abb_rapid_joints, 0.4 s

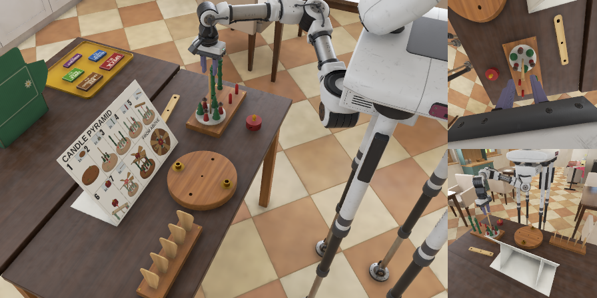R joints 63 112 -85 97 -68 92 -55, 733 -96 256, 0 0 -100, 100 1 0, 32. Torso joints 597. Base. Camera 185 992 1146, 28 -62 -73, -91 -41 0
MoveAbsJ [62.8,111.7,-84.9,97.4,-67.6,92.1,-54.7], vmax, fine, tool0;
g_MoveTo 32.0;
Set_torso [597.5];
Set_base [0.0,0.0,0.0];

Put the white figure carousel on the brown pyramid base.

MoveAbsJ [62.8,107.6,-89.5,101.0,-72.3,87.2,-52.9], vmax, fine, tool0;
Set_base [-0.1,0.0,0.0];
